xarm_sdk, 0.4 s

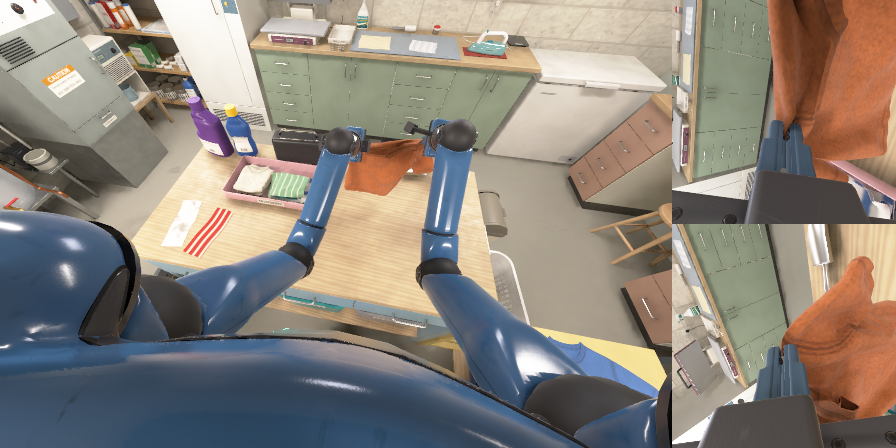R 741 -140 391, 77 7 -63, -64 0 -77, 2. L 728 60 347, 77 -20 -61, -62 0 -78, 4. Base. Camera 98 15 852, 52 11 -85, 21 -98 0
right.set_servo_cartesian([741.3, -140.0, 390.5, -129.4, 2.6, -86.8])
right.set_gripper_position(22)
left.set_servo_cartesian([728.4, 59.8, 346.7, -127.8, -6.9, -99.1])
left.set_gripper_position(34)
base.move(0.0, 0.0, 0.0)

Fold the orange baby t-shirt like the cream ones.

right.set_servo_cartesian([768.5, -149.9, 354.1, -132.5, 3.1, -86.9])
right.set_gripper_position(32)
left.set_servo_cartesian([759.4, 49.4, 315.3, -130.7, -7.5, -98.7])
left.set_gripper_position(0)
base.move(0.0, -0.1, 0.0)
